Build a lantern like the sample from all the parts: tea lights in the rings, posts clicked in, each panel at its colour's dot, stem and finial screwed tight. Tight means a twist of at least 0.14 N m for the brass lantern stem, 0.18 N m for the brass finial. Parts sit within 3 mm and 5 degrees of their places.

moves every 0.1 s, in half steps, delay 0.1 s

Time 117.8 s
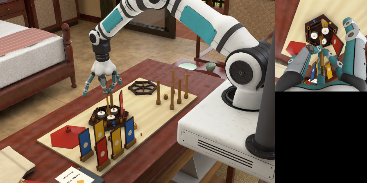C529 R461676579501600499555499417002t500492646i589471645m506508646r495508646l411471645e517560523

R500506502502500502500t502522485
Rt502522484
Rt502522484
Rt502522484m485481483
R499506504500506500500t502522484
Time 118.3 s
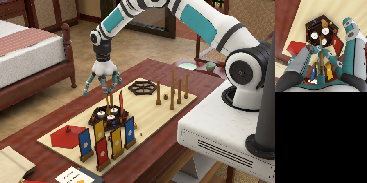C529 R461676579500600500555500417002t500492646i589471645m506508646r495507646l411471645e517559522

R497506504500532500500t502522484
R497506504500562500500t502522484
R497506504498586500500t502522484
R499506504498598500500t502522484r514483485
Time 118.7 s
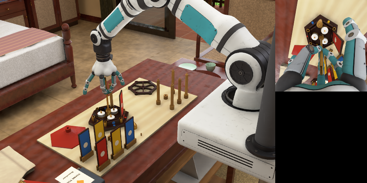C529 R461676579500600500534500406002t500492646i589471645m507507646r495508646l411471645e517559522

R499506504500602500500t502522484m483482483r513483485
R499506504500604500500t502522484
R497506504498604500500t502522484
R497506504498602498500t502522484
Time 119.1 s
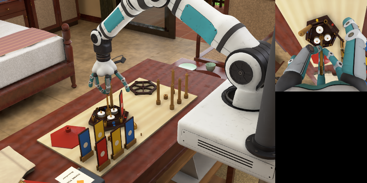C529 R461676579499600500451500413002t500492646i589471645m507507646r495508646l411471645e518559522

R498504502498602498500t502522484
R498504502500604500500t502522484
R497506504500604500500t502522484
R497504504500602500500t502522484
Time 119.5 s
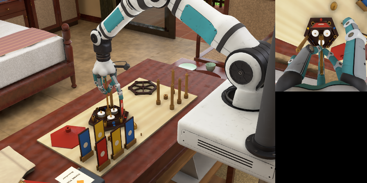C529 R461676579500600500404500474002t500492646i589471645m507507646r495508646l411471645e517559522

R497504504500602500500t502522484r512483486
R495504503500602500500t502522484
R495504503498604500500t502522484m482483483
R495504503500604500500t502522484
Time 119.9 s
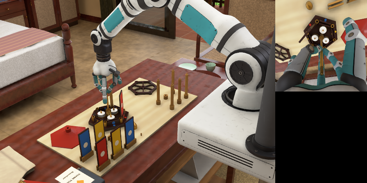C529 R461676579500600500413500549002t500492646i589471645m507507646r495508646l411471645e517559522

R495504503500602500500t502522484
R495504503500602502500t502523484
R497504506500604500500t503522484m483482483
R497504506500604500500t503522484
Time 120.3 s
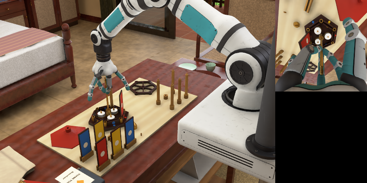C529 R461676579500600500464500593002t500492646i589471645m506508646r495507646l411471645e517559522

R495504505500602500500t503523484
R495504505500602500500t503523484
R497504506500602500500t503523484
R497504506500602500500t503523484
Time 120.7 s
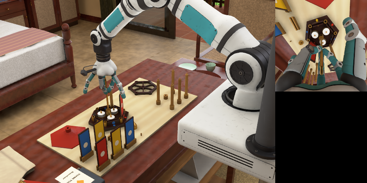C529 R461676579500600500549500587002t500492646i589471645m506508646r495507646l411471645e517559522

R497504506500604500500t503523484
R497504506500604500500t503523483r512483486
R497504506500602500500t503523483
R497504506500602500500t503523483
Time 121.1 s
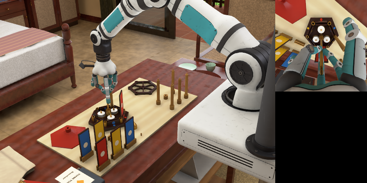C529 R461676579500600500596500527002t500492646i589471645m506508646r495507646l411471645e517559522

R497504506500604500500t503523484
R497504506500596500500t503523484
R499504504500582498500t503523484
R499504504500554498500t503523484
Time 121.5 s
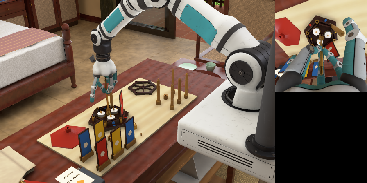C529 R461676579500600500593500462002t500492646i589471645m506508646r495507646l411471645e517559522

R497504504500522500500t503523483
Rt503523483
Rt503523483
Rt503521485m485484485r511484487
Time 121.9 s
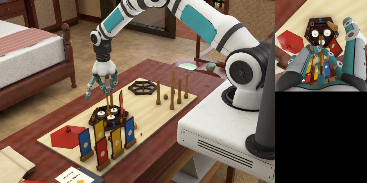C529 R461676579500600500581500441002t500492646i589471645m506508646r495507646l411471645e517559522

Rt501510494m493492494r505493495
Rt500499500m499500500r500500501
Rm500501500r500501500
Rm500501500
R497506506t500500499m500501499r500501499
Rt500498499i502500499m501502499r499501499l498499499
Rt500495499i506498497m503504499r497504499l494498497
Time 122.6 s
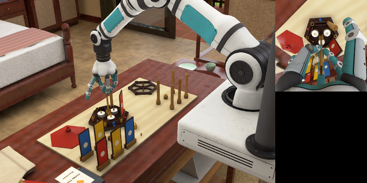C529 R461677579500600500581500441006t500489647i589471645m507509646r493509647l411471645e517559522

R497504504t500494500i514495492r497504500l486495492
Rt500497500i516495490m501502501l484495490
Rr499501501l485495490
Ri509497493l489496492
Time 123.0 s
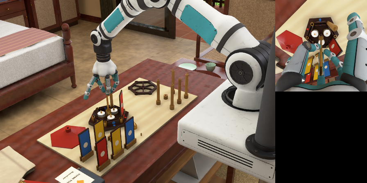C529 R461677579500600500581500441015t500484646i601467638m509513646r491513646l400467639e517559522

R497504504i507498495l493498494
R497506504500476500500i505498496
R497504504500446500500i503499497
R497504504500420500500
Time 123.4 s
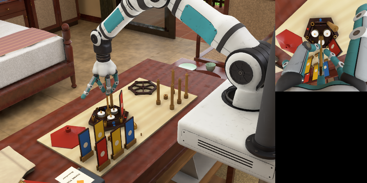C529 R461677579500600500588500452015t500484646i612464630m509512647r490513647l391465633e517559522

R497504504500404500500i503499497l498499498
R497504504500398500500i504499496l498499498
R497504504500398500500i504499496
R497504504500396500500i504499496
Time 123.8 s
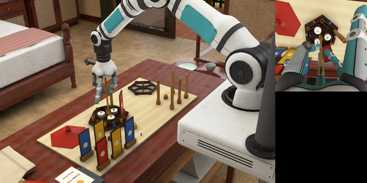C529 R461677579500600500597500522015t500484646i610464632m509512647r490513647l392465634e517559522

R497504504500396500500
R495502503500396500500i504499496
R497502504500396500500
R497504504500396500500
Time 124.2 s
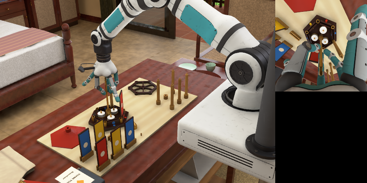C529 R461677579499600500552500585015t500484646i610465632m509512647r490513647l393465634e517559522

R497504504500398500500
R497504504500398500500i504498496
R497504504500396498500
R497504504500396498500
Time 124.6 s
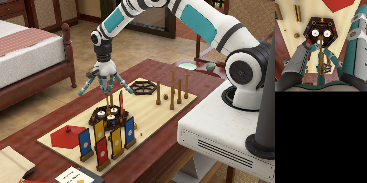C529 R461677579499600500477500597015t500484646i611464631m509512647r490513647l393465634e517559522

R495504503500396500500i502500498
R497504504500396500500
R497504504500398500500i501500499
R497502504500398500500
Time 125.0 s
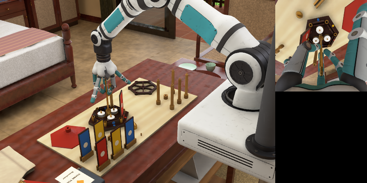C529 R461677579499600500414499552015t500484646i611464631m509512647r490513647l393465634e517559522

R497502504500396500500
R497504504500396500500
R497504504500396500500
R497504504500396498500
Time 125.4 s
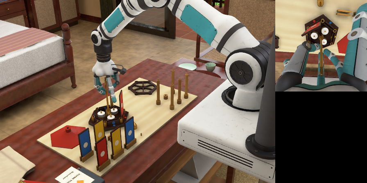C529 R461677579499600500403499476015t500484646i612464631m509512647r490513647l393465634e518559522

R495504503500396498500
R495504503500398500500
R497502504500398500500
R497502504500396500500
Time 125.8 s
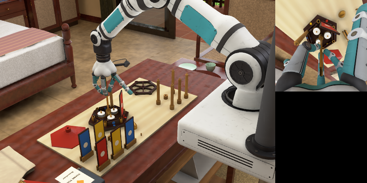C529 R461677579500600500449500414015t500484646i612464631m509512647r490513647l393465634e517559522

R495504503500396500500
R497504504500396500500
R497504504500402500500
R497504504500414500500
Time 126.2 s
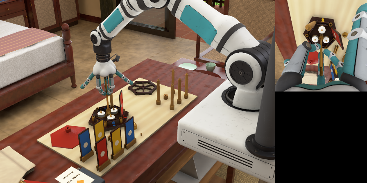C529 R461677579500600500516500401015t500484646i612464631m509512647r490513647l393465634e517559522

R497504504500436500500
R497504504500468500500
hold
hold
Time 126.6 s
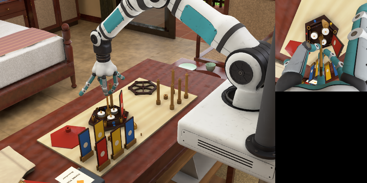C529 R461677579500600500560500420015t500484646i612464631m509512647r490513647l393465634e517559522

Ri501499499m499499500r501499500l495498495
Rt500504501m497496500r503496500
hold
Rt500505500i501500499m497495500r503495500
Rt500506500m497495500r504495500
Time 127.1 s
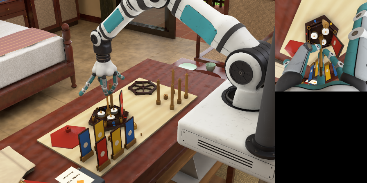C529 R461677579500600500559500419009t500487647i612463630m507510647r492510647l392464633e517559522

Rt500506499m496495501r504495500
Rt500504497m496495498r503496497
Rt500513490i499500501m492489490r508489490l498500498
Rt500522483i496501503m487483483r513483484l501501501
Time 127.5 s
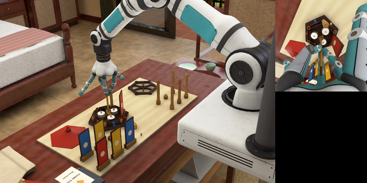C529 R461677579500600500559500419004t500490648i611464631m506508649r494508649l391464633e517559522

Rt500525482i494502505m486482482r514482483l504502503
R495500503500504500500t500523483i493502505l505501504
R495500503500528500500i494502505m486483484r513482485l504501503
R497500504500560500500i494502504l502500501
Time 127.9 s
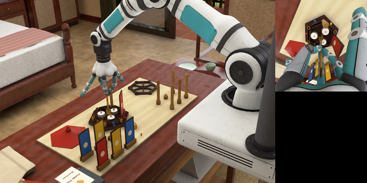C529 R461677579500600500558500419001t500491646i605466635m506506646r494507646l398467638e517559522

R497500504500584500500i494502504
R497500506500596500500l502501501
R497500506500602500500i494502504l504502503
R497500504500604500500i494502503l505502503
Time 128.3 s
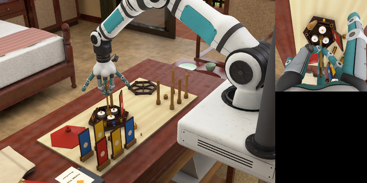C529 R461677579500600500494500400002t500491646i598468641m506506647r494507646l401468640e517559522

R497500504500604500500
R497500504500604500500
R497500506500604500500i496501502l502501501
R497500506500604500500l503501501
